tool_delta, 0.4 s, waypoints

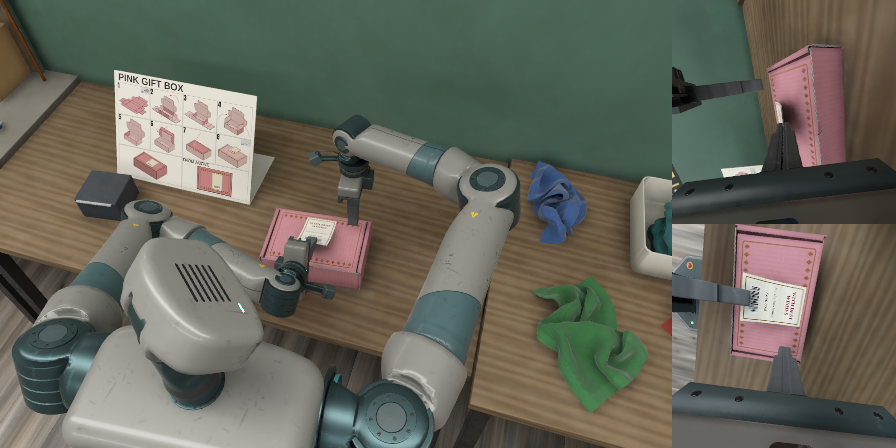R 9 1068 849, -1 100 -6, 21 7 98, 0. L -91 1075 785, 17 50 85, -11 87 -49, 0. Base. Camera 1972, -2 79 62, 100 3 0

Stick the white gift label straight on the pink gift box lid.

R500500500500500500500 L501523505 B500500500
